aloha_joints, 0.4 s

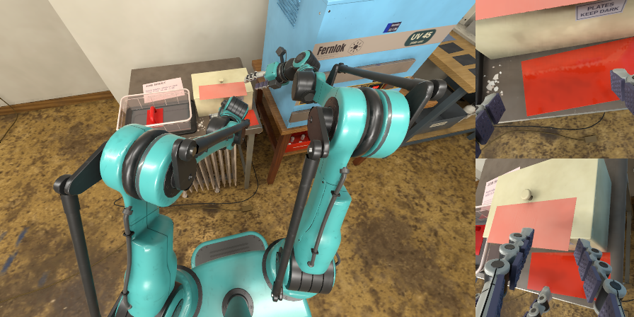R joints 19 29 121 44 65 -12, 708 -237 193, 60 46 -65, -6 -78 -62, 50. L joints -32 34 133 -25 58 41, 651 -106 91, 63 2 -77, 2 -100 -1, 114. Torso joints 94. Camera 41 -17 765, 49 -11 -86, -22 -97 0
[-0.565, 0.600, 2.318, -0.437, 1.016, 0.712, 0.99, 0.324, 0.502, 2.111, 0.769, 1.133, -0.213, 0.43, 0.094]

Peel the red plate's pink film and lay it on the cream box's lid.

[-0.584, 0.539, 2.309, -0.447, 1.024, 0.733, 0.99, 0.361, 0.379, 2.116, 0.780, 1.161, -0.241, 0.43, 0.094]
